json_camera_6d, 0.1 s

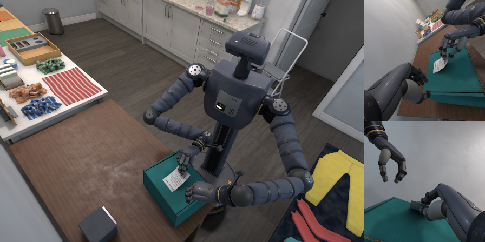R 4 233 1003, -42 90 -11, -48 -32 -82, 0, tips 15 41 124, 23 51 125, 7 52 125, -11 43 56, -22 42 51. L 57 306 880, -29 61 74, 86 50 -7, 20, tips 15 -29 124, 21 -64 125, 4 -63 126, -13 -65 122, -28 -66 109. Base. Camera 1057, 11 -70 -71
{"right": {"position": [0.004, 0.233, 1.003], "rotation": [0.770, 0.292, -0.567, -0.480, -0.320, -0.817], "gripper": 0.000, "thumb": [0.015, 0.041, 0.124], "index": [0.023, 0.051, 0.125], "middle": [0.007, 0.052, 0.125], "ring": [-0.011, 0.043, 0.056], "little": [-0.022, 0.042, 0.051]}, "left": {"position": [0.057, 0.306, 0.880], "rotation": [0.412, -0.617, 0.671, 0.863, 0.501, -0.069], "gripper": 0.020, "thumb": [0.015, -0.029, 0.124], "index": [0.021, -0.064, 0.125], "middle": [0.004, -0.063, 0.126], "ring": [-0.013, -0.065, 0.122], "little": [-0.028, -0.066, 0.109]}, "base": [0.000, 0.000, 0.000]}

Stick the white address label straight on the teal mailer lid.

{"right": {"position": [0.006, 0.236, 1.007], "rotation": [0.768, 0.288, -0.573, -0.490, -0.313, -0.814], "gripper": 0.000, "thumb": [0.015, 0.051, 0.120], "index": [0.022, 0.043, 0.122], "middle": [0.005, 0.046, 0.122], "ring": [-0.011, 0.043, 0.055], "little": [-0.021, 0.042, 0.051]}, "left": {"position": [0.029, 0.295, 0.897], "rotation": [0.443, -0.603, 0.663, 0.858, 0.501, -0.118], "gripper": 0.014, "thumb": [0.015, -0.032, 0.123], "index": [0.021, -0.063, 0.124], "middle": [0.004, -0.061, 0.125], "ring": [-0.013, -0.062, 0.122], "little": [-0.028, -0.064, 0.109]}, "base": [0.000, 0.000, 0.000]}
